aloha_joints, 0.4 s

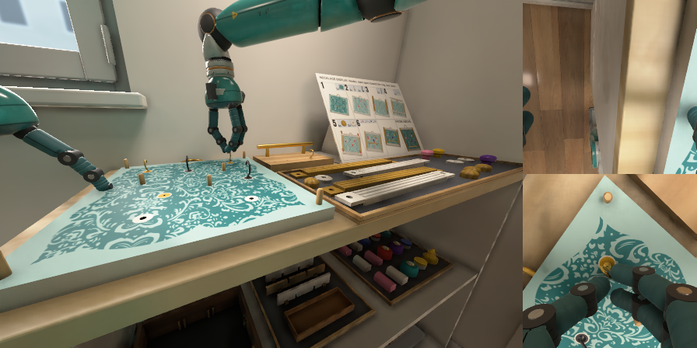R joints 124 50 -87 74 -78 88 8, 602 -127 863, -2 -4 -100, -74 -67 4, 0, tips 0 -8 146, 12 9 147, -12 7 146. L joints 95 69 -59 109 -89 84 -28, 504 167 817, 2 -16 -99, 2 -99 16, 126, tips 0 76 145, 12 -74 147, -12 -74 147. Torso joints 355. Base. Head -23 17. Camera 176 -36 922, 88 -37 -29, -39 -92 0
[1.663, 1.201, -1.032, 1.899, -1.545, 1.471, -0.480, 1.00, 0.000, 0.076, 0.145, 0.012, -0.074, 0.147, -0.012, -0.074, 0.147, 2.156, 0.869, -1.520, 1.298, -1.357, 1.534, 0.142, 0.00, 0.000, -0.008, 0.146, 0.012, 0.009, 0.147, -0.012, 0.007, 0.146, 0.355, 0.000, 0.000, 0.000, -0.399, 0.299]

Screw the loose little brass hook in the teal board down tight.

[1.676, 1.165, -1.071, 1.885, -1.584, 1.511, -0.453, 0.93, 0.000, 0.060, 0.151, 0.012, -0.074, 0.147, -0.012, -0.074, 0.147, 2.177, 0.880, -1.521, 1.307, -1.329, 1.578, 0.236, 0.44, 0.000, -0.040, 0.145, 0.012, 0.040, 0.146, -0.012, 0.041, 0.146, 0.354, 0.000, 0.000, 0.000, -0.396, 0.300]
